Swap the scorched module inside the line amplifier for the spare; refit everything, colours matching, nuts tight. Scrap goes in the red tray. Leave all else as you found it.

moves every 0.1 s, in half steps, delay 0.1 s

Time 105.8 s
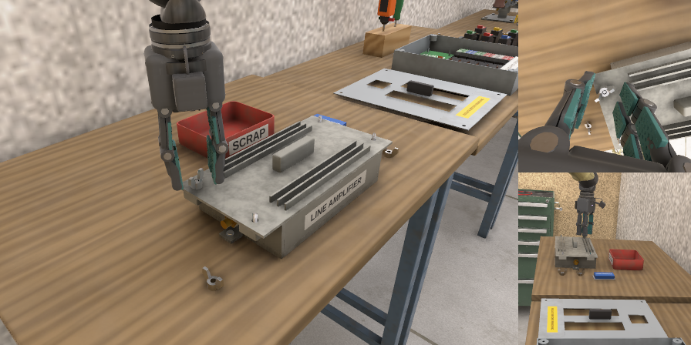C531 R480562360500600499600500508038e591462381

R501502501500582500500e494470459
R500500500500554500500
R500502500500508500500
R501502499500464500500e502514520
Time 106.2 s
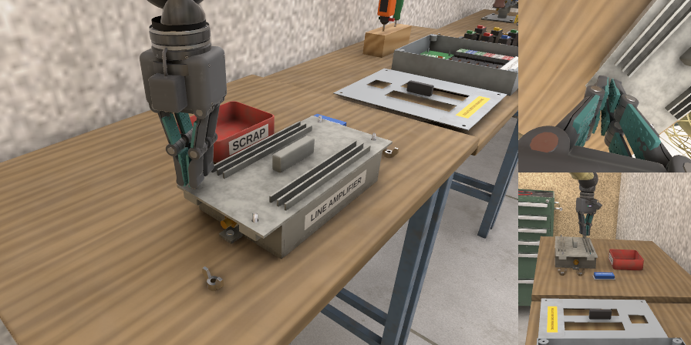C531 R480562360500600499594500467004e590458375

R501500499501428499500e506530541
R501500499501406499500
R501500499500396500500e505546553
R501500499500396500500
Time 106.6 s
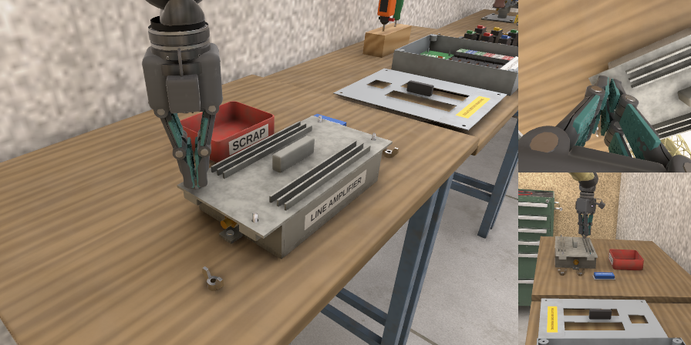C531 R480562360500600499597500522003e591463382

R501500499500396500500e503546547
R501500499500394500500
R501500499500394500500e503546541
R501500499500396500500
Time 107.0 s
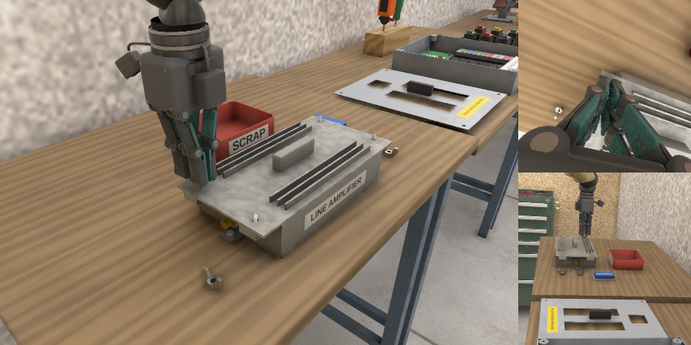C531 R480562360500600500544500590003e592475394

R501500499499396499500e500544535
R501500499500396500500
R501500499500396500500e499542528
R501500499499396499500
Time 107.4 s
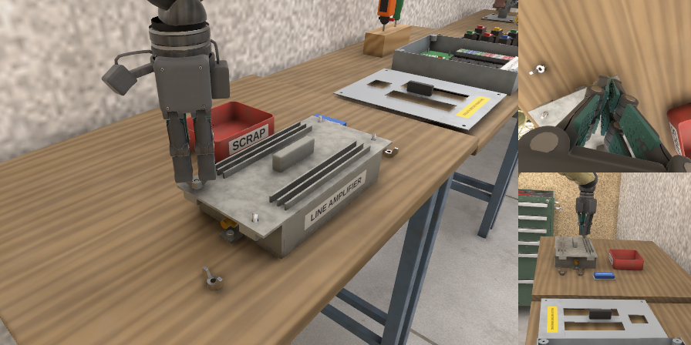C531 R480562360500600500468500595003e592483400

R501500499499394499500e498540524
R501500499500400500500
R501500499500418500500e498530518
R501500499500444500532
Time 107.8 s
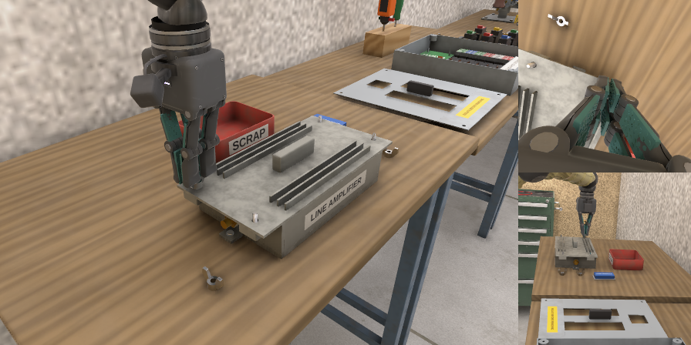C531 R480562360499600499417500555003e592489404

R501500499500492500500
R500498497500536500500
R499496499500570500500e502478487
R500494500500592500500
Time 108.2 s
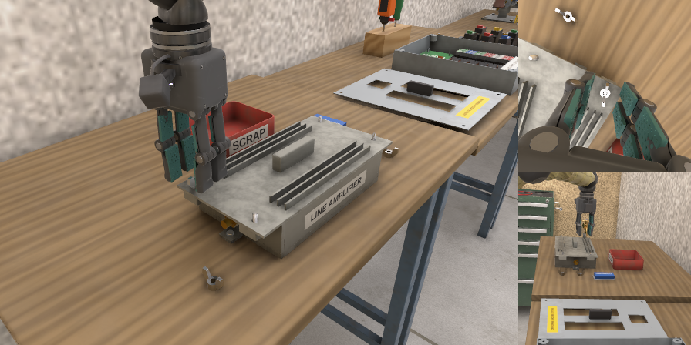C531 R481561360499600499424500566038e592489403

R500496500500602500500e502466479
R499498499500602500500
R500500500500602500500e501466477
R500498500500602500500
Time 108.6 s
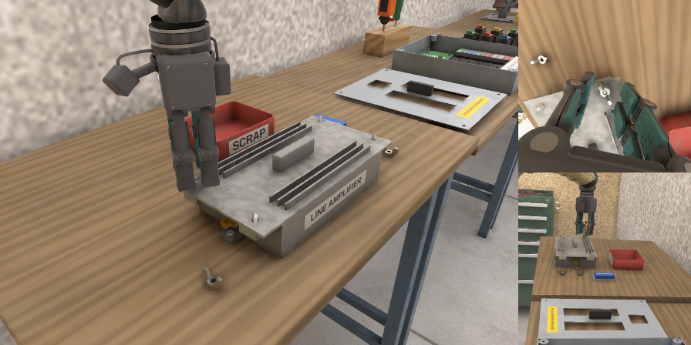C531 R480561360499600500492500600038e592481398

R501498499500602500500e501462472
R500498500500602500500
R500500500500602500500e498462466
R500500500500604500500
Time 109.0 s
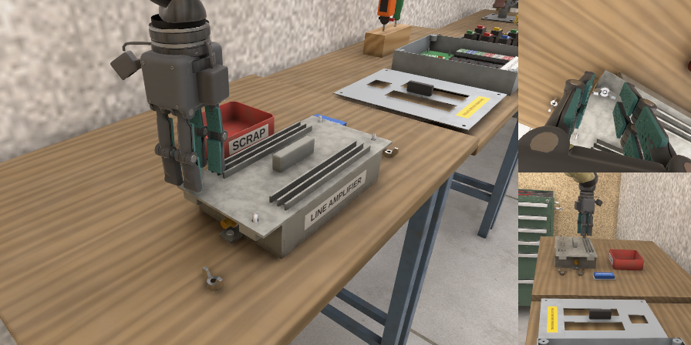C531 R481561360500600499557501582038e592474393

R499498499500604500500e497458459
R499498499500602500500
R500502500500600500500e496460455
R500502500500598500462
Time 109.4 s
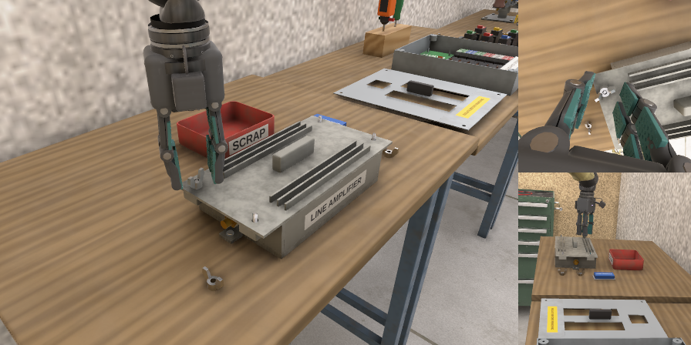C531 R480562360500600499600500508038e591463382

R500502500500582500500e494468459
R501500499500554500500
R501502501500510500500
R500500500500464500500e503516521
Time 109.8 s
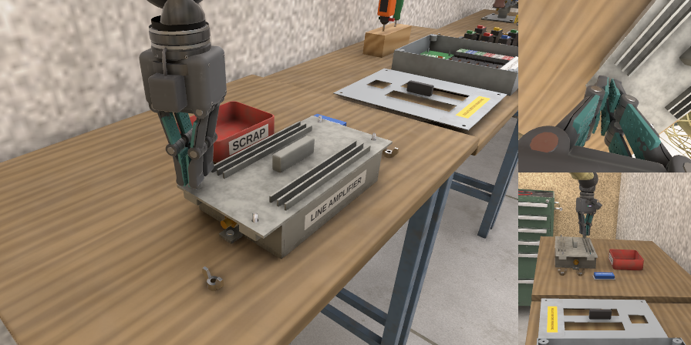C531 R480562360500600499595500469003e590458375

R500500500500428500500e506532544
R500500500500406500500e507540551
R500500500500398500500e505546553
R500500500500398500500
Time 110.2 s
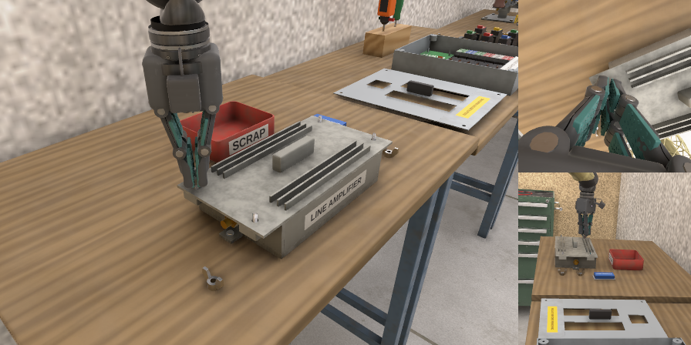C531 R480562360500600499595500532003e592466385

R500500500500396500500e504544545
R500500500500396500500
R500500500500398500500e503544538
R501500499500398500500
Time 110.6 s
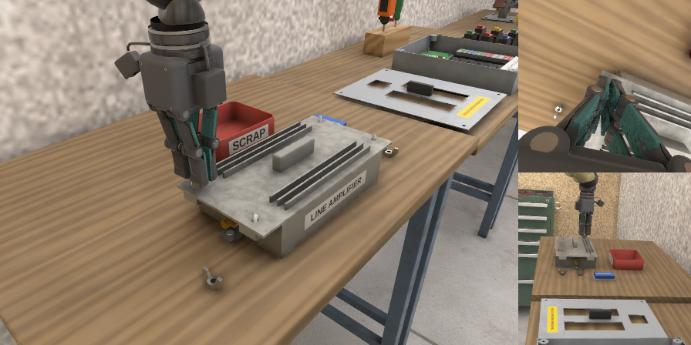C531 R480562360500600500544500590003e592475394

R500500500499396501500e502542534
R500500500500396500500
R500500500500398500500e499540528
R501500499500398500500
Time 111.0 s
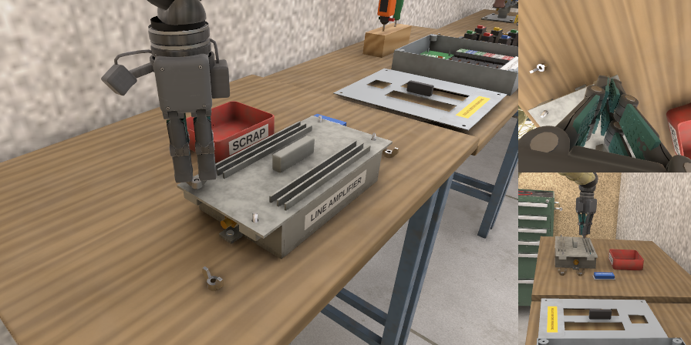C531 R481562360500600500467500594003e592484401

R500500500500398500500e499538523
R501500499500402500500
R500496500500418500500e498528515
R499494499500440500500
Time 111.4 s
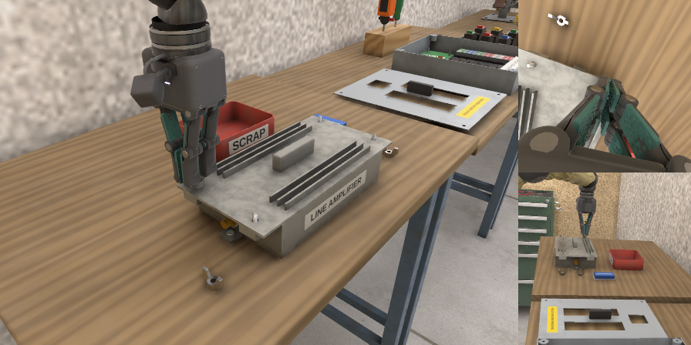C531 R481561360499600500414500550003e592491405

R500496497500468500500
hold
hold
hold
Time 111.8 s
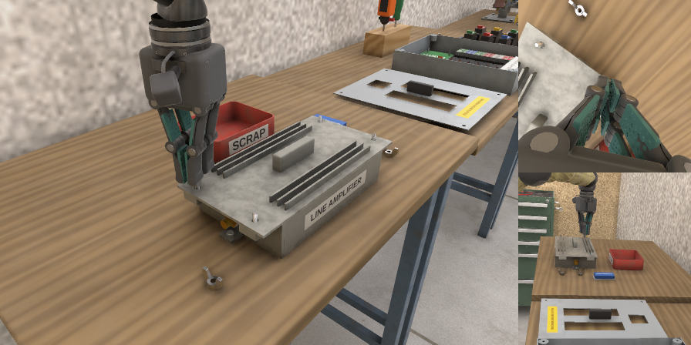C531 R481561360499600500407499537003e592492405

R500488500
R500476500500504500500
R497476503500518500500
R491486505500536500500e496490493
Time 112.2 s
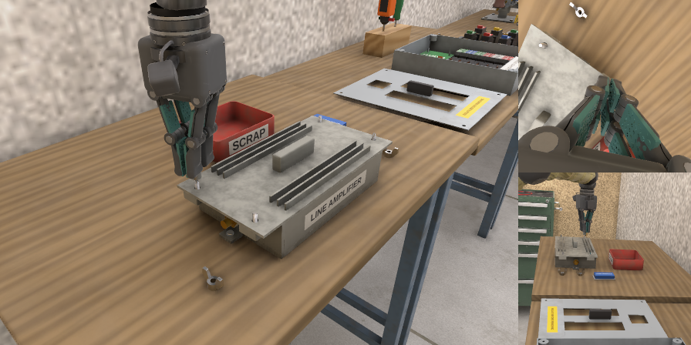C531 R481558360499600499408499540003e592490405

R485494511500562500500e492488488
R481498515500580500500e491480481
R480498516500590500500e489474477
R480498516500594500500e489474477
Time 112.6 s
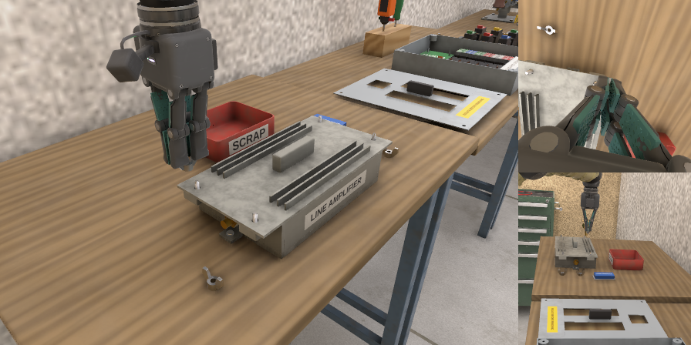C531 R477556364500600499447501585003e590486401

R478498518500596500500e488474476
R480500516500594500500e488476476
R480504516501596501500e487476474
R480510516501594501500e485478473
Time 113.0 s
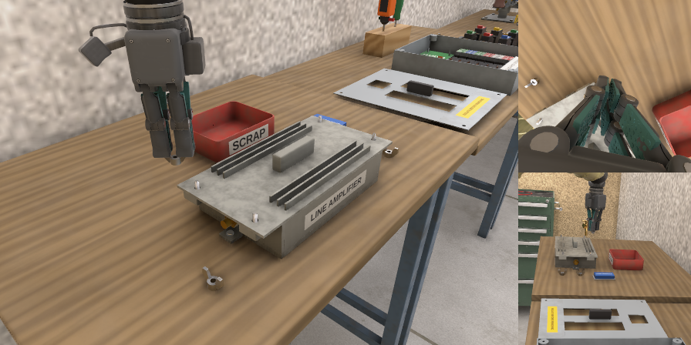C531 R472557367500600499517501599003e587480395

R482526516500584500500e482488478
R484546512500572500500e481498485
R490564510500546500500e482508495
R496572504500524500500e483518502
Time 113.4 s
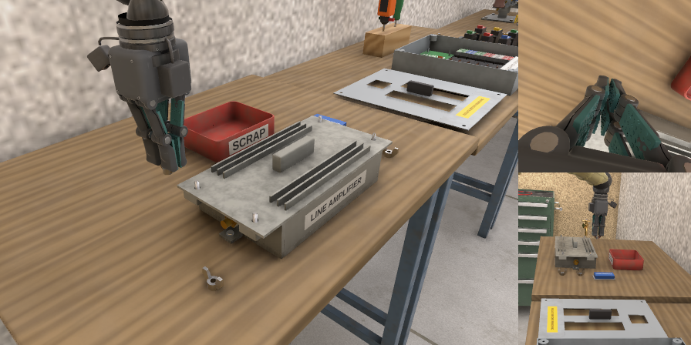C531 R468566370500600499564501577003e583480392

R499562501e487520507
R500546500e491516505
R501526499e496510504
R500510497500500500524
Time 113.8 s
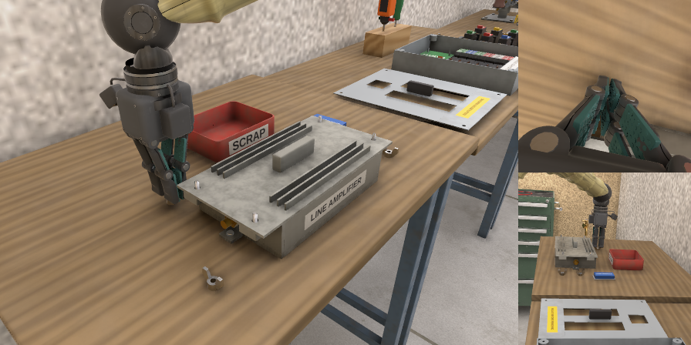C531 R468577371500600499567501574003e581483393

hold
hold
R500502500
hold
hold
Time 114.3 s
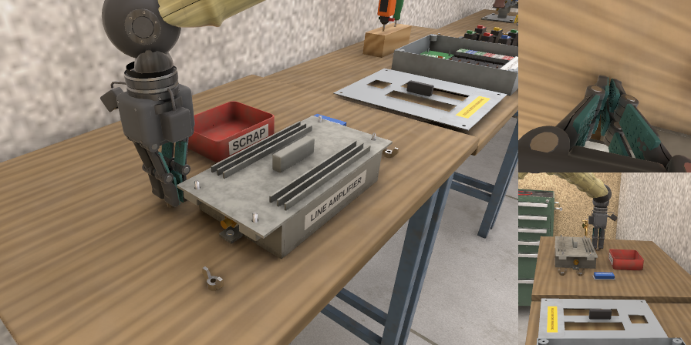C531 R468577370500600499567501574017e581483393

hold
hold
hold
hold
R501484499
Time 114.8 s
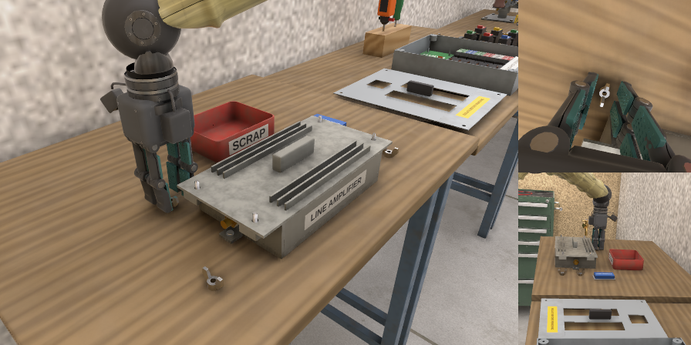C531 R468577370500600499567501574030e581483393

R501466499501500501500
R501442499
R504424499500494500500e521476496
R524416502500476500500e538480511
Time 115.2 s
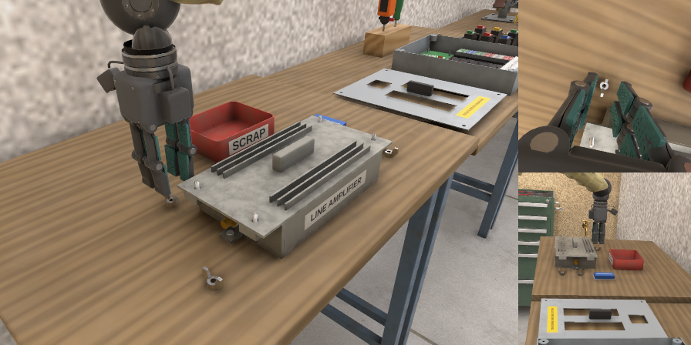C531 R469565370499600500566501576030e584479391

R546424506500454500506e554484523
R572444510500430500500e574494541
R589470513499412499500e584512555
R599488515500402497500e590524561
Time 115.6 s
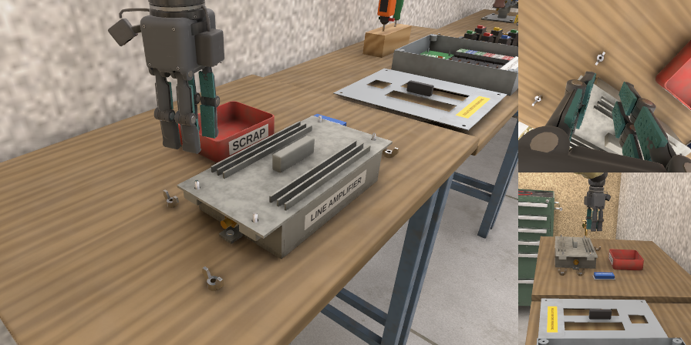C531 R484553372499600499521501598036e600477400

R599498515501400499500e587532558
R596500512501400499500e587536555
R596502512500404497500e586538551
R580502510499420499500e572534539
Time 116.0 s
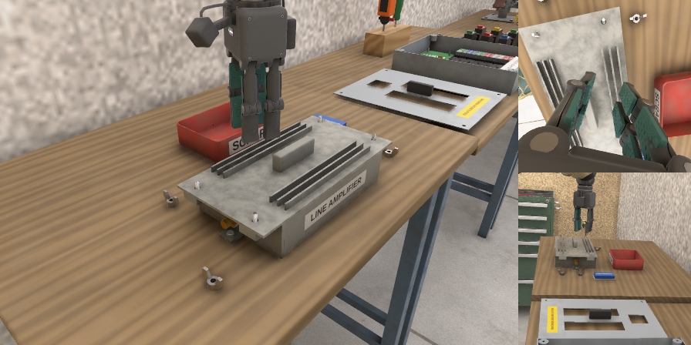C531 R502552375499600500457499590036e615483409

R559502508499440499500e553528527
R532502503500466497500e526516514
R513500499500486497500
hold
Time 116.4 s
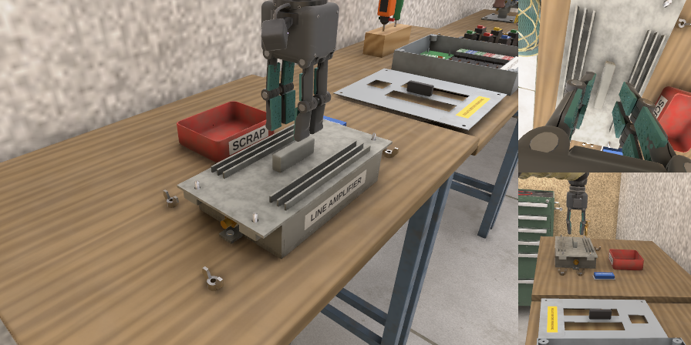C531 R513553377499600500426500567036e627489416

hold
hold
hold
R500518500
R500536500
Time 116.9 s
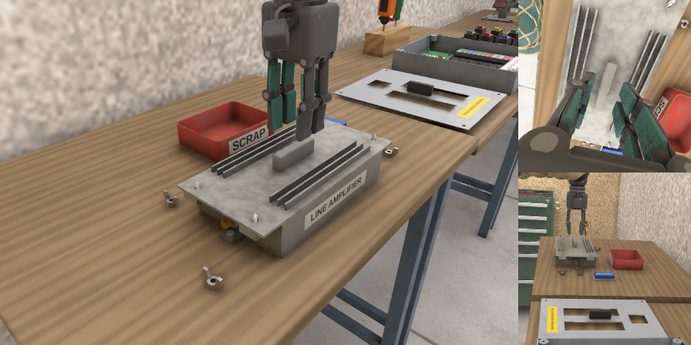C531 R513553377499600499426500567036e627489416

R499542501
R499538499
R500528497e496514507
R500518500
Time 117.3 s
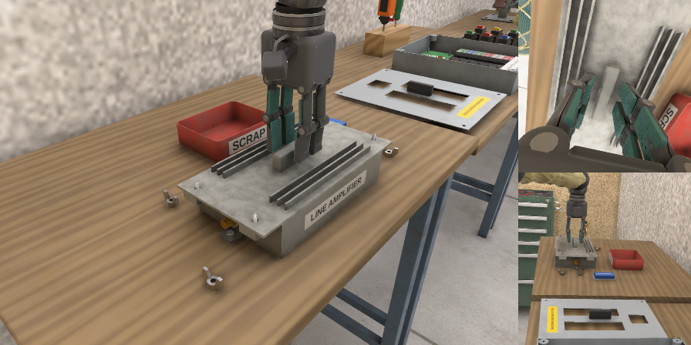C531 R513562377500600500426500567036e626492417

R500510500
R501506499
hold
R499502499
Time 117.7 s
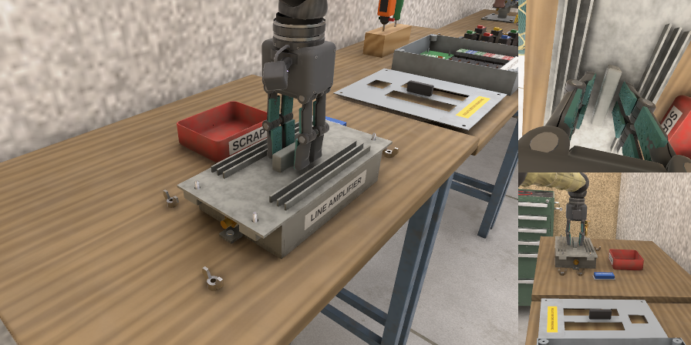C531 R514564377500600499426500567036e626492418

R499500499500500500464
hold
R500498500
hold
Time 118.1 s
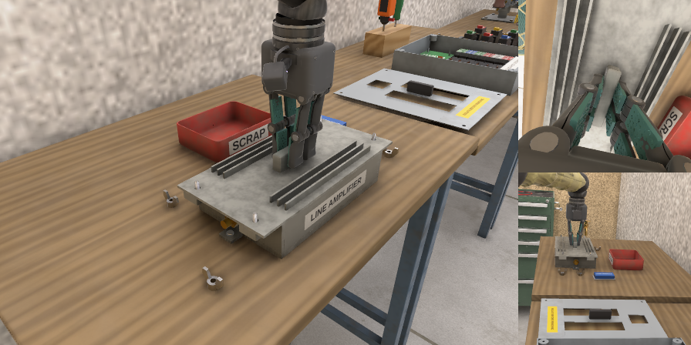C531 R513564377500600499426500567016e626492418

hold
hold
R500484500
R500470500
R500456497
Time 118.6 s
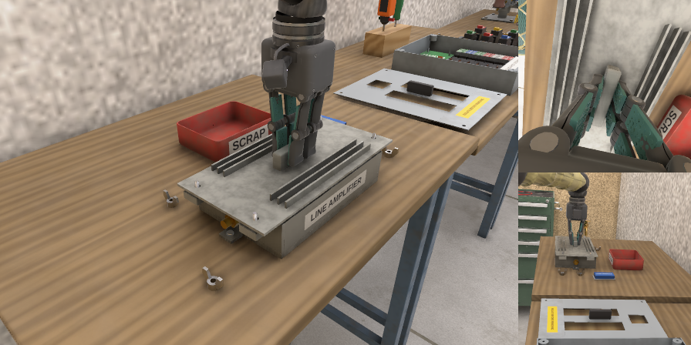C531 R513562377500600499426500567016e626491417

R497452497
R477466499e482492492
R453486500
R421498503
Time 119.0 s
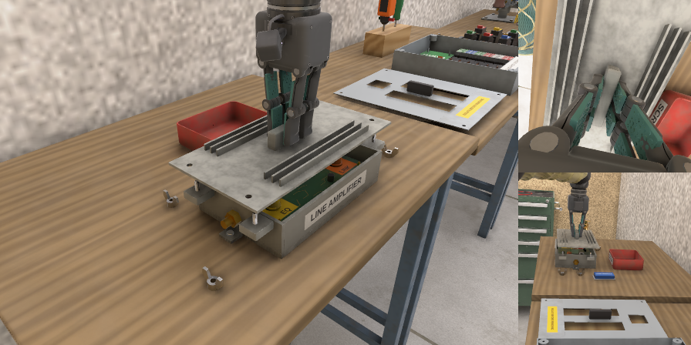C531 R508556377500600499426500567016e622489415

R398496502e410496471
R385494500e398502467
R381494504e395504461
R381494504e397506457
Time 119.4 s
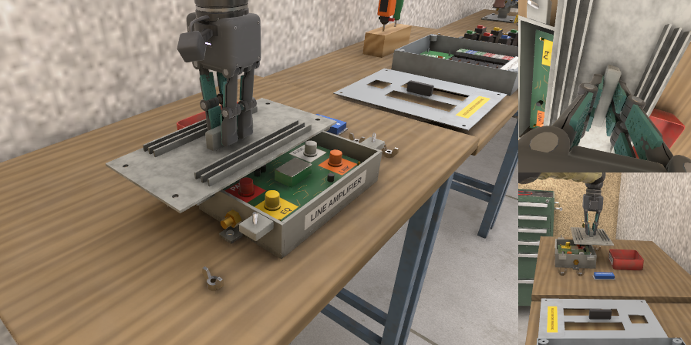C531 R484556378501600499426501567016e600489408

R382496503e397512454
R382500503e397518448
R381506504e396526444
R381524504e394540443
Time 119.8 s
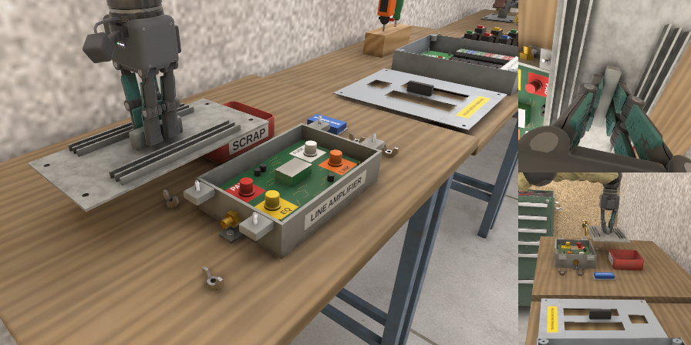C531 R458557380501600498426501567016e577494397

R387542505
R409564502
R436572502
R469564502e469542490
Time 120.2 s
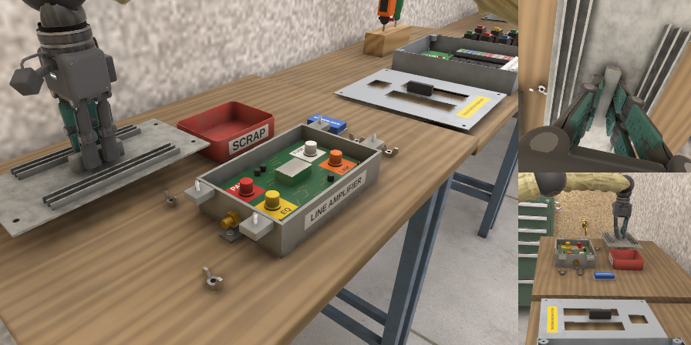C531 R438570380500600499426501567016e558505386

R490546501
R501522501
R503508500501500501520
R501500499
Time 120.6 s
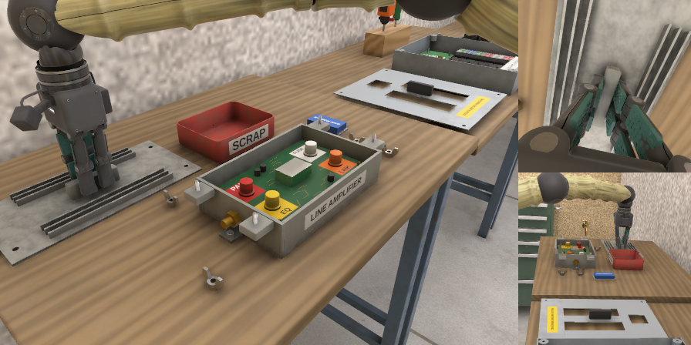C531 R436578381500600499426500567017e556509387

R501502499500500500500
hold
hold
hold
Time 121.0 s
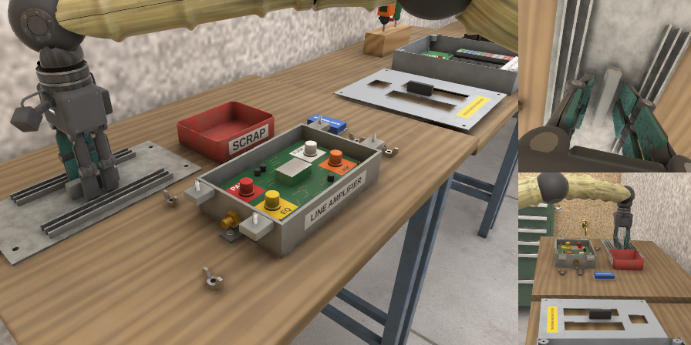C531 R437578380499600499426500567036e556509387

R500484500
R500466500
R506442497500504500500
R516426493500510500500e518464499
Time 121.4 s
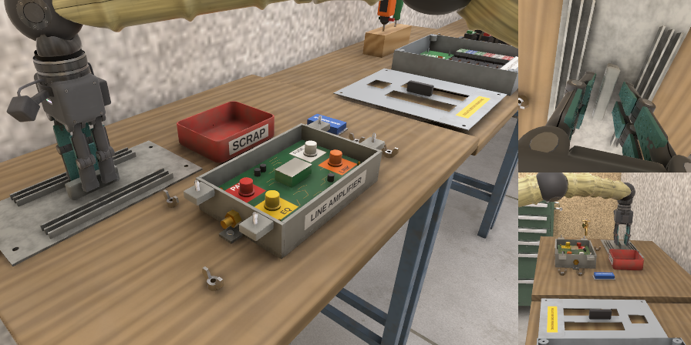C531 R437571380499600499427500568036e557505386

R544430486500528500500e542452516
R573446478500548500500e567440531
R596468471500562500500e582436538
R609488464499570499500e592438540
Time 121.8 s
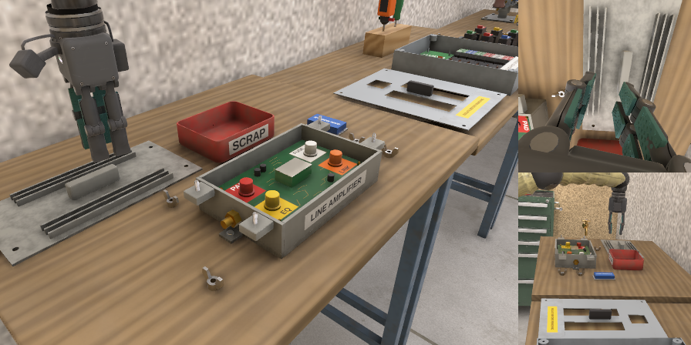C531 R451559376499600500452499588036e571493392

R616500463499576499500e595442534
R616500463499578499500e592444526
R616500463499576499500e591444519
R616500463499576499500e589446513
